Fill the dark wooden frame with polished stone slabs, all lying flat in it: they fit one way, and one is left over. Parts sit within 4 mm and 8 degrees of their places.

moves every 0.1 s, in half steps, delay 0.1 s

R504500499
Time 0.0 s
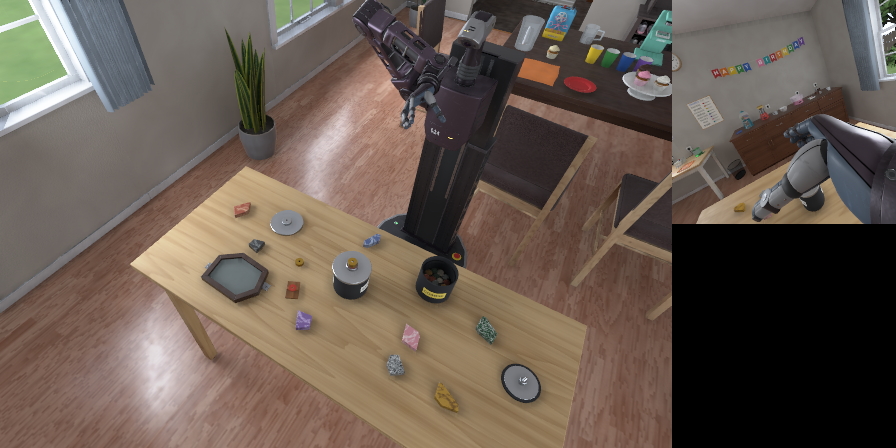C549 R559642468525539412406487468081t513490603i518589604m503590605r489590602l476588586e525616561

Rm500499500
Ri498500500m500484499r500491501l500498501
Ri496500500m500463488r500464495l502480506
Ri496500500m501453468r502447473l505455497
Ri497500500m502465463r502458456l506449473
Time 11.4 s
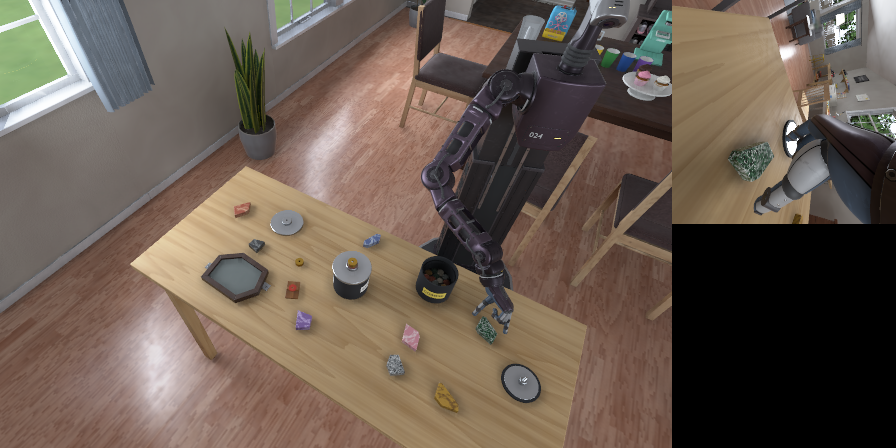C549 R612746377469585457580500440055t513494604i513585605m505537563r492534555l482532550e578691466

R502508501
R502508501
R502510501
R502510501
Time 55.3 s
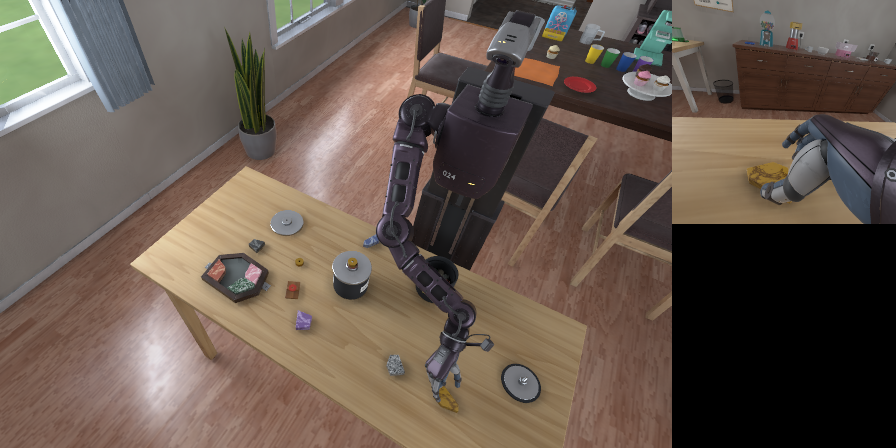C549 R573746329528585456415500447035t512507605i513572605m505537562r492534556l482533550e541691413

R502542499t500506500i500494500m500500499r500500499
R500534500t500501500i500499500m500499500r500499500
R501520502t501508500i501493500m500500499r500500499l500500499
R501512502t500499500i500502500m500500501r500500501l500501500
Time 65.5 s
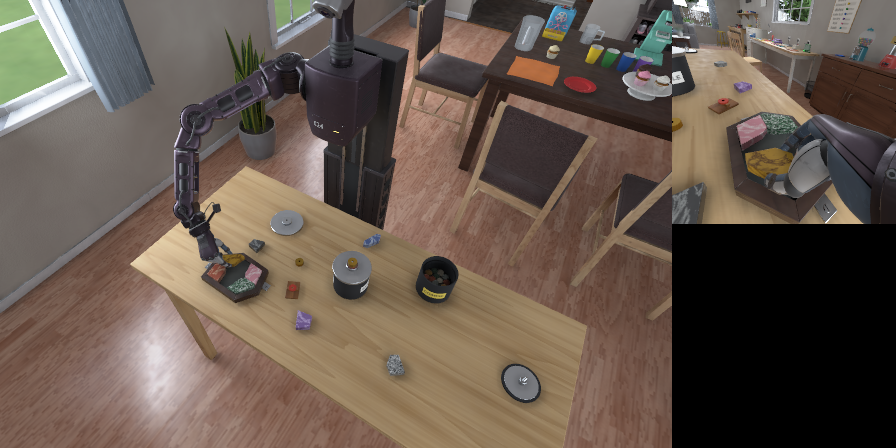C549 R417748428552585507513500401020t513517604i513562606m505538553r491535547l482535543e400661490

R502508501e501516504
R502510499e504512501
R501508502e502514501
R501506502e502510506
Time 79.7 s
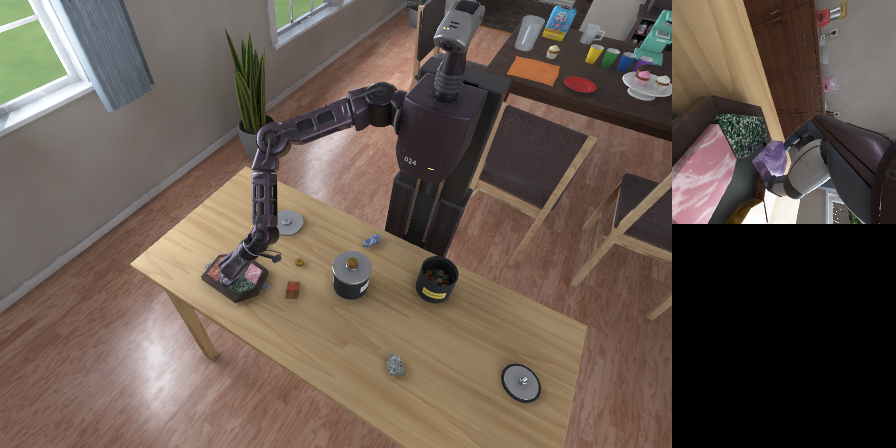C549 R420746412450582529450500413023t513515604i513564605m505538553r491536547l482535543e458662469

R504504499501506502500
R502506499
R502508499
R502508499
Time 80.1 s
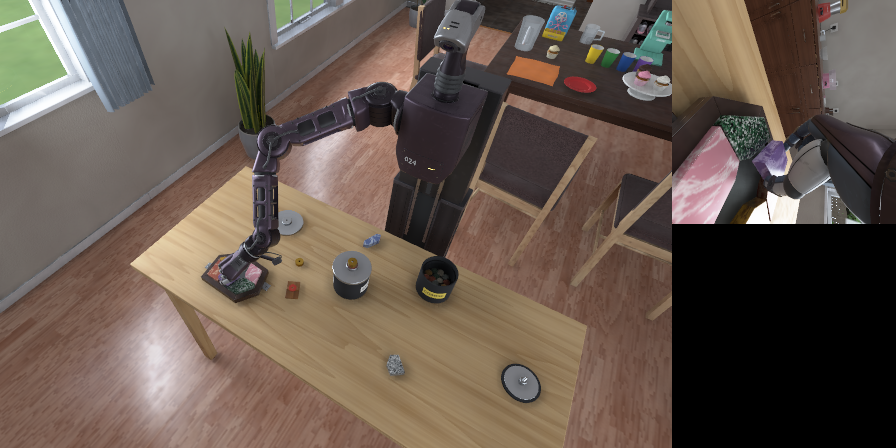C549 R420747412450581530448500415023t513515604i513564605m505538553r491536547l482535543e459663467

R504506501
R504508501
R502508501
R502508499
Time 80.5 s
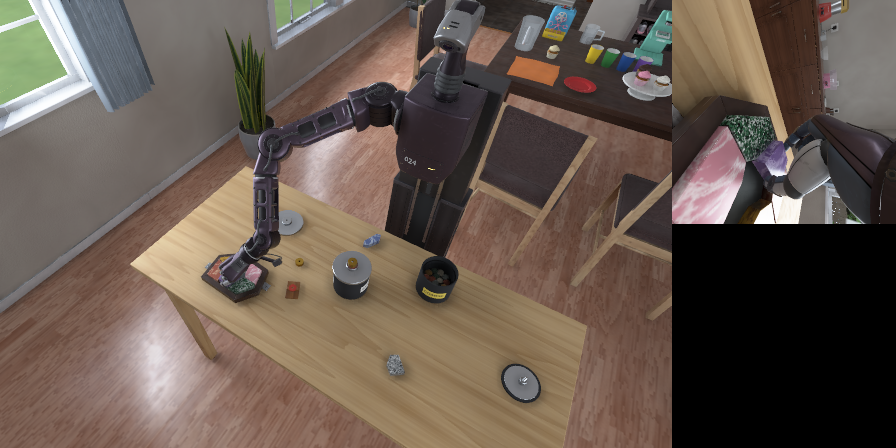C549 R420749412450581530448499415023t513515604i513564605m505538553r491536547l482535543e459664466

R502504499
R501502498
R499502496
R499500496
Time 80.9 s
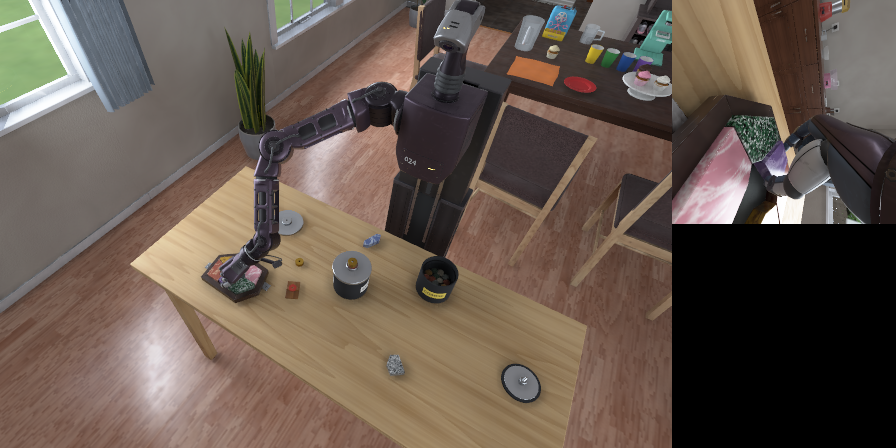C549 R420751412450581530448499415023t513515604i513564605m505538553r491536547l482535543e460666465

R501498496
hold
hold
hold
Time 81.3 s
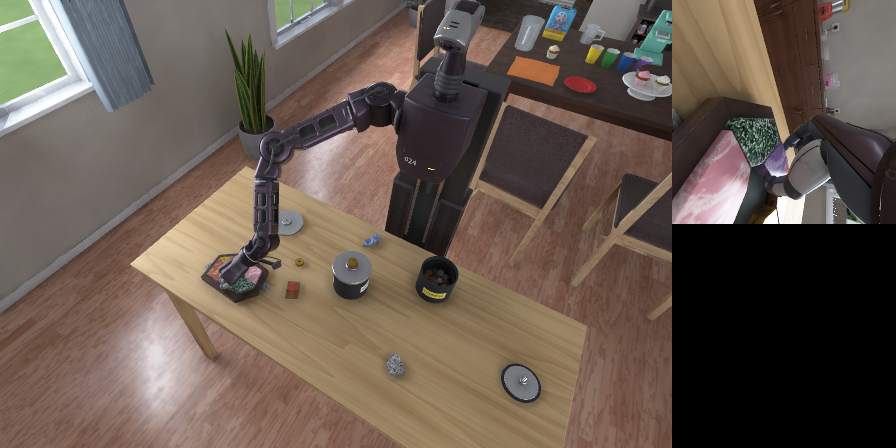C549 R419751411450581530448500415024t513515604i513564605m505538553r491536547l482535543e460666464

Rt501510498i501490498
Rt500501500i500500501
Rt500498500i500502500
Rt500496500i500504500
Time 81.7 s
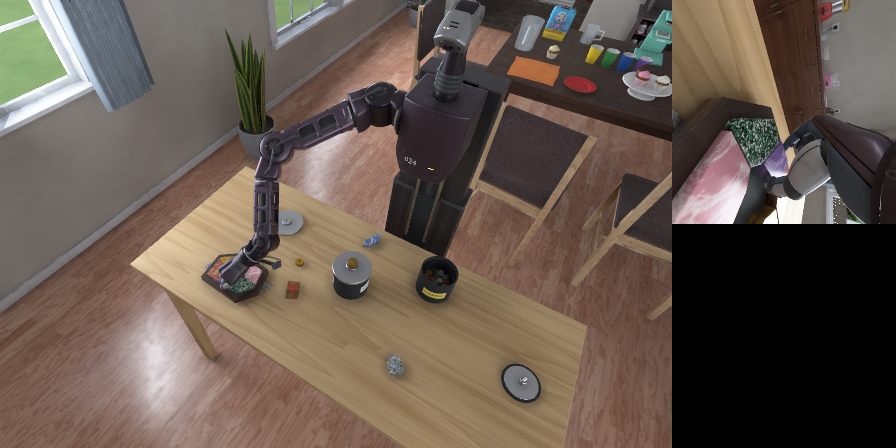C549 R419751411450581530448500415025t513514604i513564605m505538553r491536547l482535543e460666464

Rt500495500i500505500m500499502r500500501l500500501
Ri500504500m500499505r500497503l501498502
Rt500498500r500498505l500498504
Rm500500505r500499503l500499503
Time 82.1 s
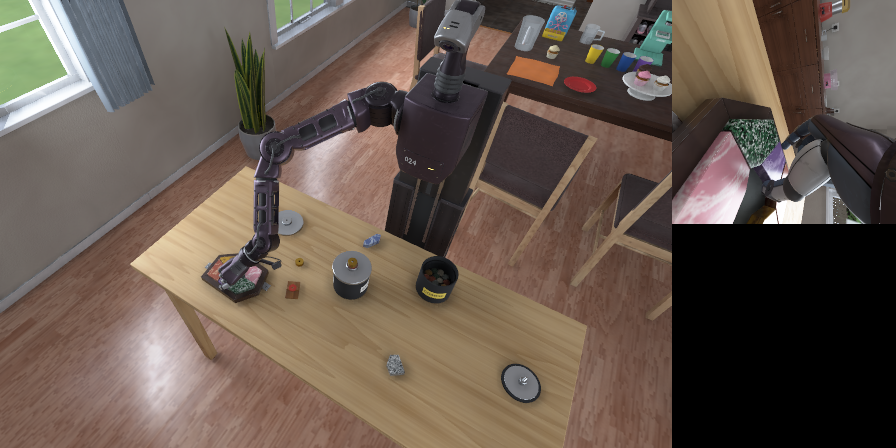C549 R419751411450581530448499415032t513509604i513569606m505537555r491535548l482534544e460666464

R502496501m500500505r500500502l500500502
R502488501t500501500r500501503l501500501
R502476501t500497500i500503500l501500501
R502466501r500500503l500500501
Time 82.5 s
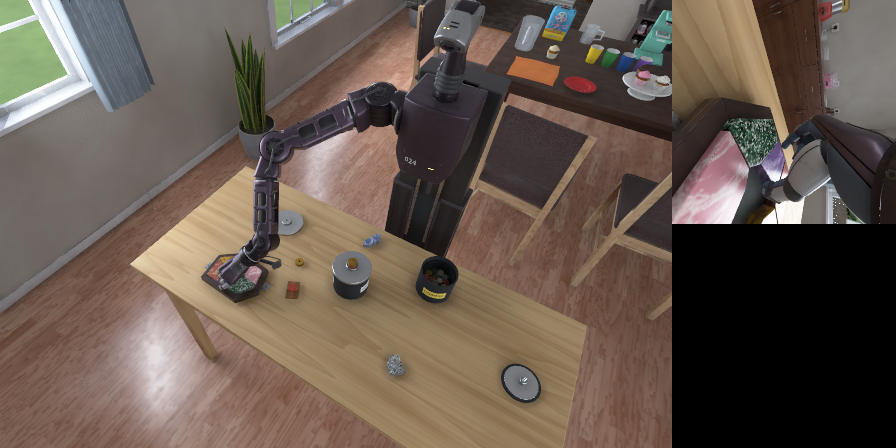C549 R419750411450581530448500415033t513508604i513570606m505537561r492534552l482533547e460665465

R504464507500494500500l500500501
R508468514500486500500l500500501
R511472526499474498500l500500501
R516478537499464496500r500500501l500500501
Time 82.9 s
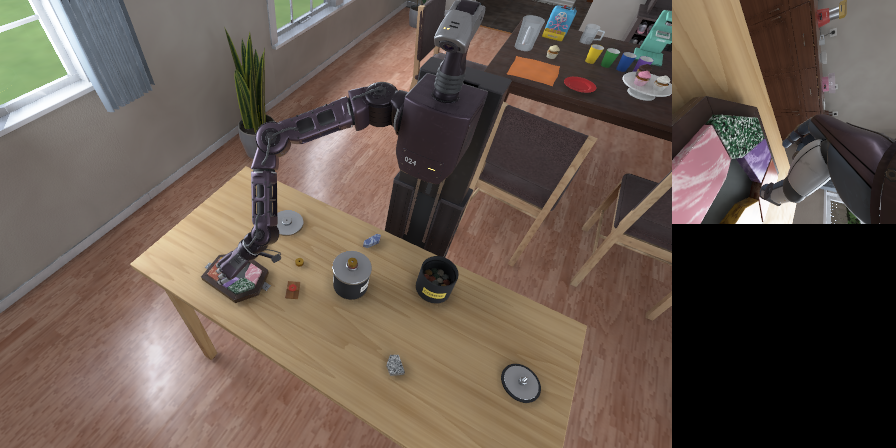C549 R420743412449581528451499413037t513506604i513573606m505537562r492534555l482533548e458661470

R520482544498456494500l501500501
R523486552498448492500l501500501e491472589
R523488554498442492500e498474590
R523492554500440492500
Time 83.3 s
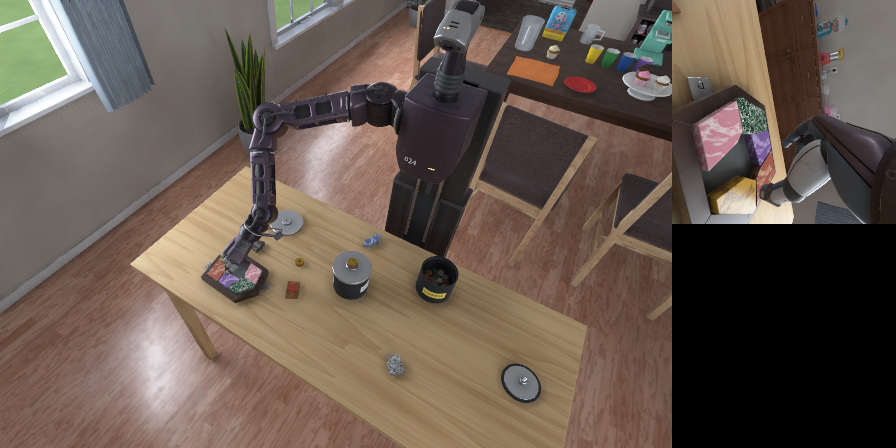C549 R423740422446583508485500401037t513505604i513573606m505537562r492534556l482533550e455654490

R520494549500440492500
R520496549500438492500
R520498550502438493500
R518498551504440493500
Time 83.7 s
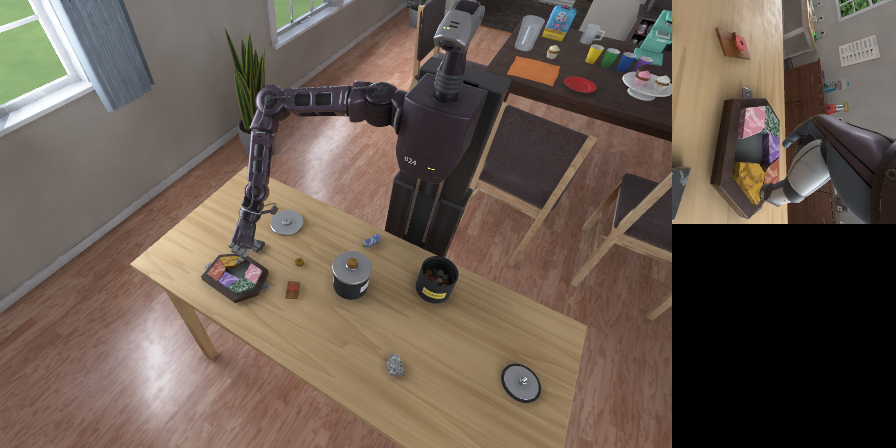C549 R427739430450586488522499402037t513505604i513573606m505537562r492534556l482533550e456653502

R518496551504440493500
R518498551504440493500
R520500549505442495500
R519504547505448495500
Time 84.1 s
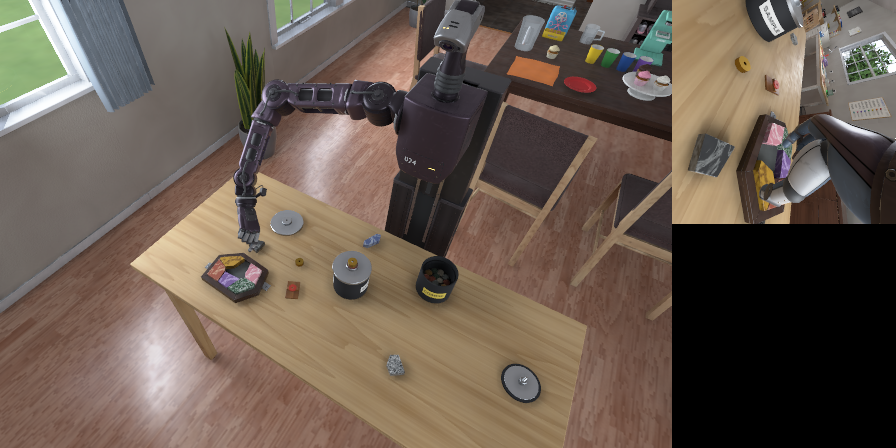C549 R431739441464589470564500423037t513505604i513573606m505537562r492534556l482533550e459654510

R517510541505458495500
R515516533503468497500
R512518520502480499500
R507516509
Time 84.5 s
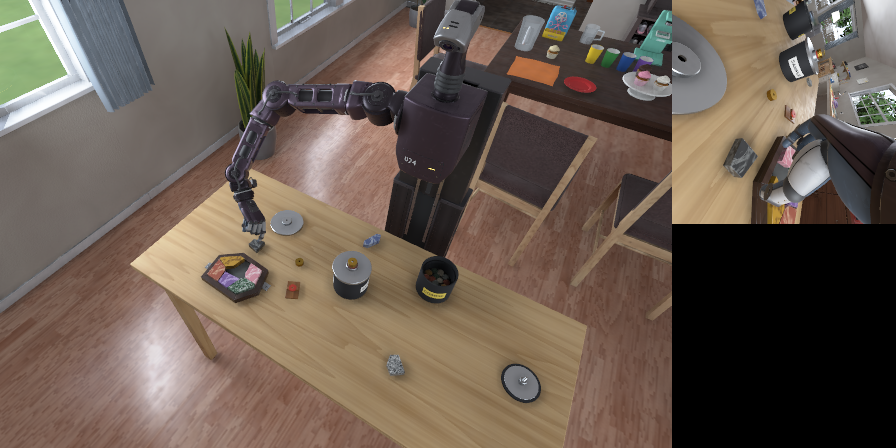C549 R435741449476590464583500444037t513505604i513573606m505537562r492534556l482533550e459656510

R504510501502498499500
hold
R502500499
hold
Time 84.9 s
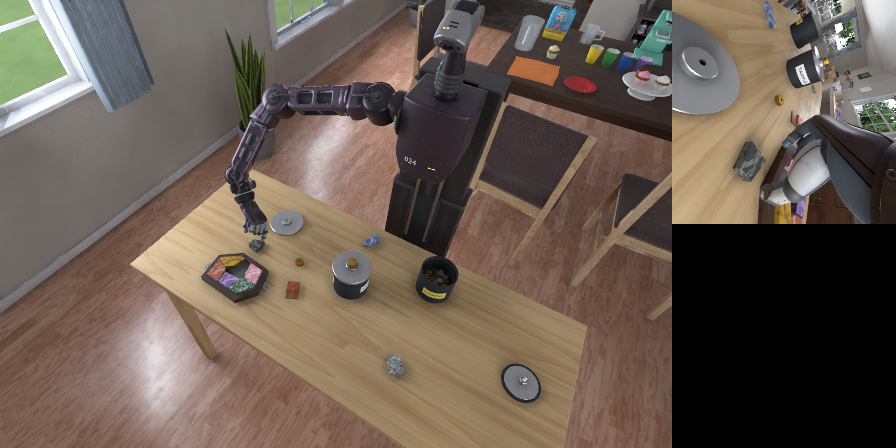C549 R435743450477590464584500446037t513505604i513573606m505537562r492534556l482533550e459657509

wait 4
R501498498
hold
hold
hold
R502508499
R502518499
R502532499
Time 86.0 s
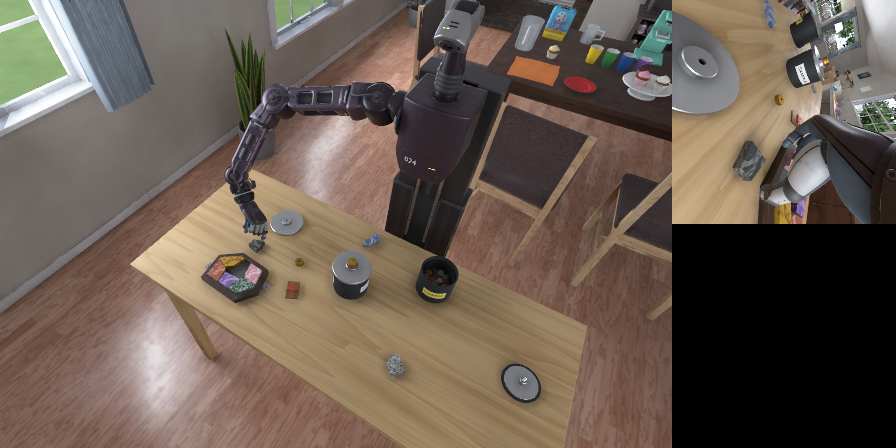C549 R435744450477590464584500446037t513505604i513573606m505537562r492534556l482533550e459658508

R502542499t500501500
R502542499t500507500i500494500r500500499
R501532498t500501500i499500500
R502520499t500508500i500492500
